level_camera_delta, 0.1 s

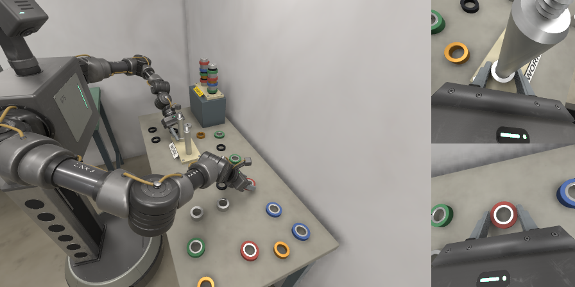R 145 647 560, 63 71 32, 46 0 -89, 56. L -170 630 856, 48 71 -52, -74 0 -67, 50. Base. Camera 667, 1 62 78, 100 -1 0

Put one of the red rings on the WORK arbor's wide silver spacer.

R500500500500500500491 L500499500500500500511
